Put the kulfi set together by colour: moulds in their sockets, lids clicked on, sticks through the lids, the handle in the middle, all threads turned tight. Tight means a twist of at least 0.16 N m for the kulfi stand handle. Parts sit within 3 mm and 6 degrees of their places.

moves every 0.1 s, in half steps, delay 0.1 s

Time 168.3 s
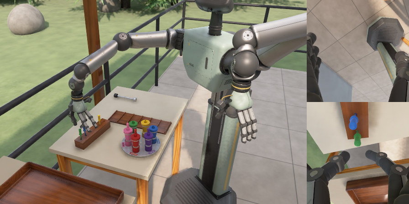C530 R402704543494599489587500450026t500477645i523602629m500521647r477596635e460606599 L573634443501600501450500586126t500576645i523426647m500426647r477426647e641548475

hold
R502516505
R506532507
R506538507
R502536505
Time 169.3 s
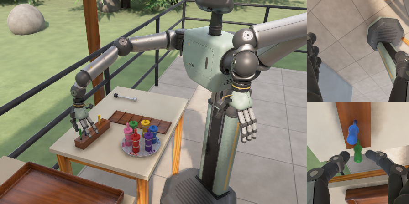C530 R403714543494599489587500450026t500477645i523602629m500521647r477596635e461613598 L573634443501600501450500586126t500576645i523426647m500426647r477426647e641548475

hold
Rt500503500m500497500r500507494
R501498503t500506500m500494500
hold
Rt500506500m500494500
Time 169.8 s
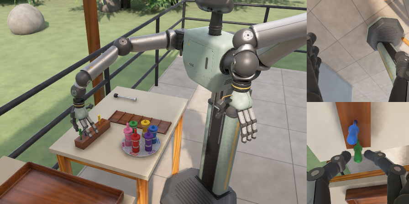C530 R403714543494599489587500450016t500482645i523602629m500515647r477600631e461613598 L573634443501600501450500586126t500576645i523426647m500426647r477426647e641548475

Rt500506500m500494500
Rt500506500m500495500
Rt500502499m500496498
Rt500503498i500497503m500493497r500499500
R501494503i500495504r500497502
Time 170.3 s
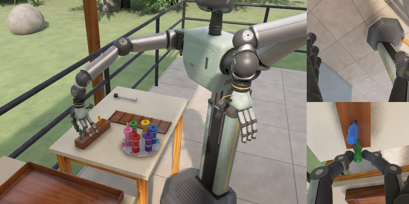C530 R403714543494599489587500450009t500485645i523601630m500512647r477599633e461613598 L573634443501600501450500586126t500576645i523426647m500426647r477426647e641548475

R501472503t500505498i500494505m500493497r500497503
R503448503i500494505m500493498r500499501
R507434505i500494504
R517430507i500493505r500499500
R540436514501500498500
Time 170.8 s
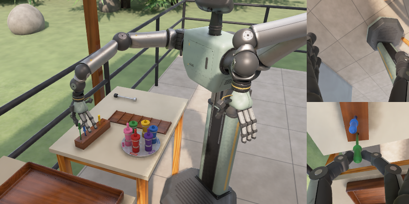C530 R405700544493599489587500450009t500485645i523591638m500512647r477594636e459604603 L573634443501600501450500586126t500576645i523426647m500426647r477426647e641548475

R565446519
R583454524i500498501r500495503e495454567
R591462525501500498500
R593468526
R593472526503500499500
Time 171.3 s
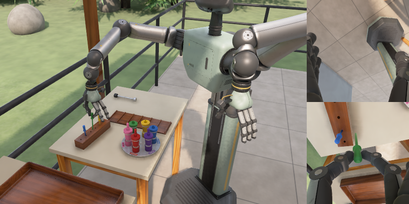C530 R426689549494599490587500450009t500485645i523589639m500512647r477590638e458593621 L573634443501600501450500586126t500576645i523426647m500426647r477426647e641548475

R594474524
R596476525
R593478526501498496500e505482530
R595478527e507482520
R596480525503500499500e505484519
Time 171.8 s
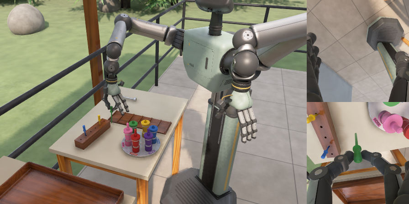C530 R454683557495599492587501451009t500485645i523589639m500512647r477589639e460588632 L573634443501600501450500586126t500576645i523426647m500426647r477426647e641548475

R593484526e505488515
R575488521501500498500
R556492516
R529496509
R509498504501500498500
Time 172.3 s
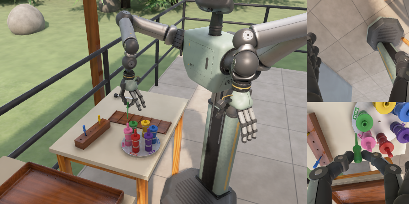C530 R469680560495600492587501450008t500485645i523589639m500512647r477589639e461586635 L573634443501600501450500586126t500576645i523426647m500426647r477426647e641548475

hold
hold
R516508504498500495500
R529516507495500491500
R527518508497500492500
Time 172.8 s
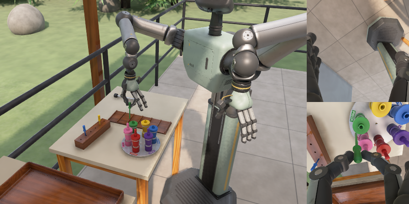C530 R473682561499600491587497450008t500485645i523589639m500512647r477589639e460588636 L573634443501600501450500586126t500576645i523426647m500426647r477426647e641548475

R517518507498500495500
R507518503
R502518501
R501522503
R501530503
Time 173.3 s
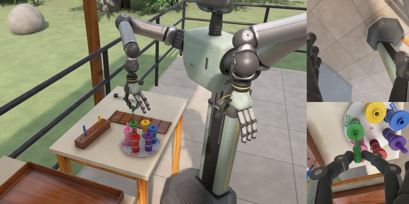C530 R475688561501600490587494450008t500485645i523589639m500512647r477589639e459592636 L573634443501600501450500586126t500576645i523426647m500426647r477426647e641548475

R501542503
R501552503e494524489
R501556503
R502548501t500504499m500492497r500499501
R502536501
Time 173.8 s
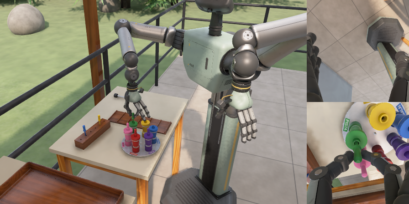C530 R475702561501600490587494450008t500485645i523589639m500512647r477589639e458599633 L572634443501600501450500586126t500576645i523426647m500426647r477426647e641548475

R501524503
R500510504
R501502503
hold
hold
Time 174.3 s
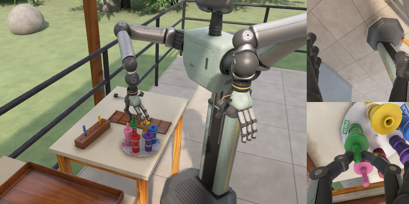C530 R475705561501599490587494450008t500485645i523589639m500512647r477589640e457601633 L573634443501600501450500586126t500576645i523426647m500426647r477426647e641548475

Rt500503499m500494498
Rt500501500m500498500
Rt500499500m500501500
hold
Rt500499500
Rt500499500m500501500
Rt500496500m500503500
Rt500493500i500505497m500507500r500505497
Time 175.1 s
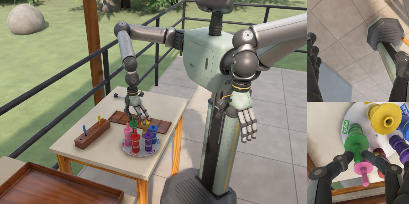C530 R475705561501599490587494450013t500483645i523589639m500514647r477589640e457601633 L573634443501600501450500586126t500576645i523426647m500426647r477426647e641548475

Ri500509494m500507499r500509494
Ri500510493r500510492
Ri500508494r500508493
Ri500505496r500506495
R501496503i500503497
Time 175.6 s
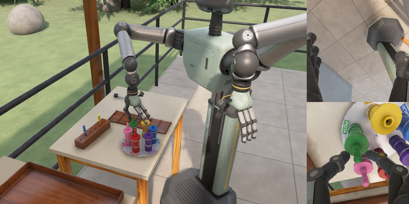C530 R475705561501599490587494450026t500477645i523601631m500521646r477602630e457601633 L573634443501600501450500586126t500576645i523426647m500426647r477426647e641548475

R499478502i500502498
R494460504
R471458512504500500500
R447468520507500498500
R427482527508500497500
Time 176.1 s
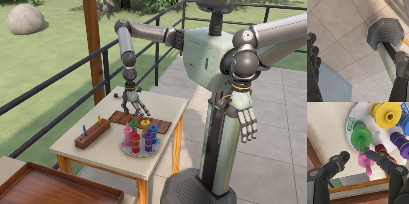C530 R466696564502600493587495450026t500477645i523602629m500521646r477602630e458597636 L573634443500600501450500586126t500576645i523426647m500426647r477426647e641548475

R414496533510500497500e503488510
R410504533512500498500
R412508532512500498500
R415512531512500498500
R412514532512500498500
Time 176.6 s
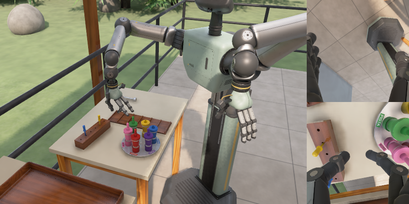C530 R441698573505600503587498450026t500477645i523602629m500521646r477602630e458596635 L573634443501600500450500586126t500576645i523426647m500426647r477426647e641548475

R412518532512500498500
R417518530509500499500
R435516524506498500500
R451514520e497508469
R476506512502500501500
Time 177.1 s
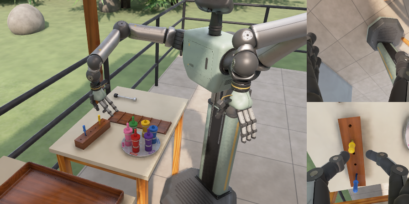C530 R424703579506599510587499451026t500477645i523602629m500521646r477602630e457599627 L572634443501600500450500586126t500576645i523426647m500426647r477426647e641548475

R494500504
hold
hold
hold
hold
R499514502
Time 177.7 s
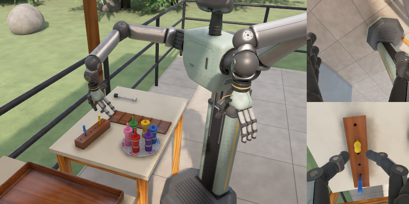C530 R423703579506599510587500451026t500477645i523602629m500521646r477602630e457598626 L572634443501600501450500586126t500576645i523426647m500426647r477426647e641548475

R498530499
R498538499
R500536500
R501530503
R502518501
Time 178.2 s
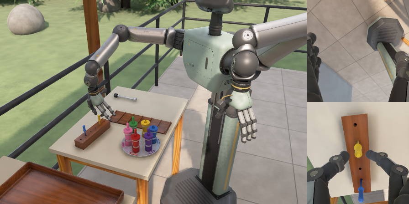C530 R422712579506599510587500451026t500477645i523602629m500521646r477602630e457604624 L572634443501600501450500586126t500576645i523426647m500426647r477426647e641548475

R503508503
hold
hold
R500498500
hold
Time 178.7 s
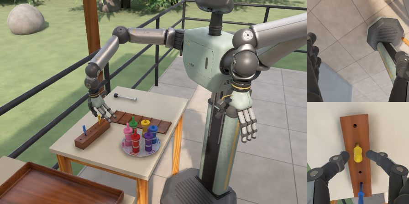C530 R422714579506599510587500451026t500477645i523602629m500521646r477602630e457605623 L573634443501600500450500586126t500576645i523426647m500426647r477426647e641548475

Rt500503499m500499500
Rt500506499m500495500
Rt500506500
Rm500495500
Rt500504500m500495500
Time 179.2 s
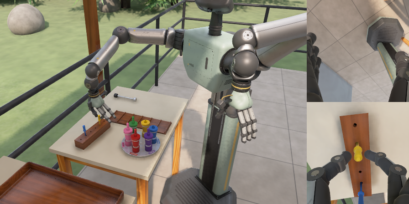C530 R422714579506599510587500451016t500482645i523602629m500516646r477602630e457605623 L573634443501600500450500586126t500576645i523426647m500426647r477426647e641548475

Rt500505500m500495500
Rt500505500m500495500
Rt500501500m500499500
Rt500503498i500497502m500494497r500499501
Ri500495505r500496503
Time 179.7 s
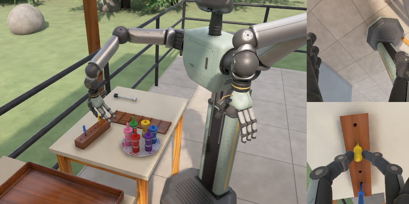C530 R422714579506599510587500451010t500485645i523601630m500513647r477602630e457605623 L573634443501600500450500586126t500576645i523426647m500426647r477426647e641548475

R501494503t500505499i500494505m500493498r500495504
R501470503i500494505r500495504
R504444501i500494504r500494505
R511428500i500495504r500494505
R524426499t500504498i500495503r500496503e506456511
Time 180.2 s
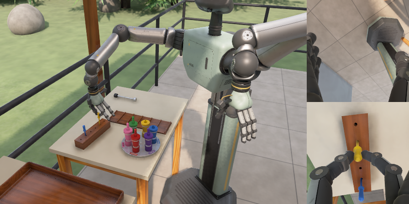C530 R422706579506599510587500451009t500486645i523593636m500513647r477595635e457599626 L572634443501600501450500586126t500576645i523426647m500426647r477426647e641548475

R550434492r500501499
R578444488
R594454485
R599460483e510460508
R601468484e510460502
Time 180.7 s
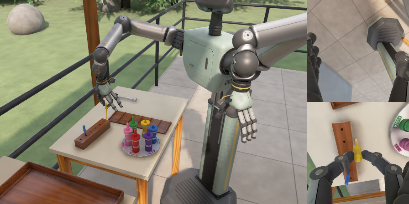C530 R443689575505599510587500451009t500486645i523589639m500513647r477591638e460589633 L572634443501600500450500586126t500576645i523426647m500426647r477426647e641548475

R603472485e507474498
R603474485500500496500e507476492
R603474485e510466485
R604478483e509472478
R602480482e504482474
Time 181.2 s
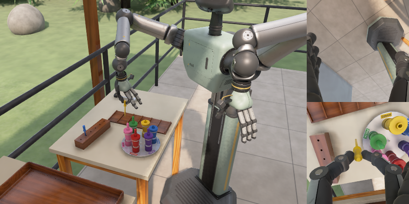C530 R468683571507599510587499451009t500486645i523589639m500513647r477591638e462580630 L572634443501600501450500586126t500576645i523426647m500426647r477426647e641548475

R585486486e501490475
R566492492499500497500e502494479
R536496497
hold
hold
